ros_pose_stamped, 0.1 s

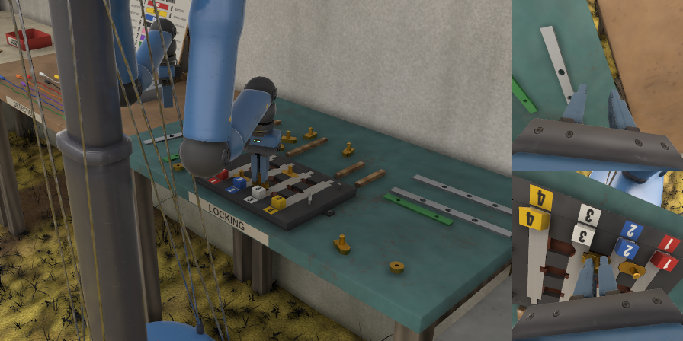R 260 -127 55, 0 0 -100, -49 87 0, 11. L 358 400 91, 0 0 -100, 52 85 0, 37. Base. Camera -714 -1145 769, 61 65 -44, 73 -69 0
right_pose: {position: {x: 0.2596, y: -0.1270, z: 0.0551}, orientation: {x: 0.252, y: -0.968, z: 0.001, w: 0.000}}
right_gripper: {position: 0.0112}
left_pose: {position: {x: 0.3578, y: 0.3996, z: 0.0908}, orientation: {x: -0.272, y: -0.962, z: -0.001, w: 0.000}}
left_gripper: {position: 0.0370}
base: {forward: 0.0000, left: 0.0000, turn_left: 0.000}

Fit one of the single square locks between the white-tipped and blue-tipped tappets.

right_pose: {position: {x: 0.2598, y: -0.1263, z: 0.0510}, orientation: {x: 0.255, y: -0.967, z: 0.001, w: 0.001}}
right_gripper: {position: 0.0001}
left_pose: {position: {x: 0.3579, y: 0.3997, z: 0.0907}, orientation: {x: -0.272, y: -0.962, z: -0.001, w: 0.000}}
